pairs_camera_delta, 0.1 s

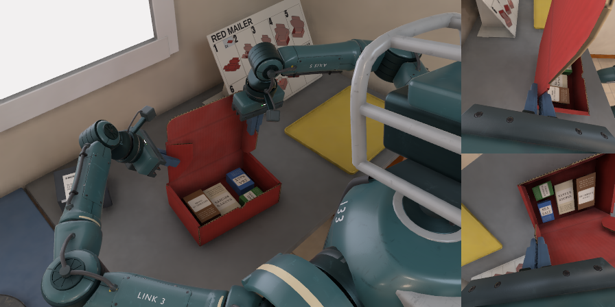R 55 -61 996, -8 61 79, -87 34 -35, 2. L -138 16 962, 57 21 79, 53 65 -55, 5. Base. Camera 836, -1 -72 -69

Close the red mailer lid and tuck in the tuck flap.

R: position x=-4 y=+1 z=-1 rotation rx=+0.0 ry=+3.6 rz=+3.8 grip=-2 | L: position x=+1 y=-1 z=+0 rotation rx=-0.1 ry=+0.0 rz=-0.3 grip=-5 | base forward=+0 left=+0 turn_left=+0.0
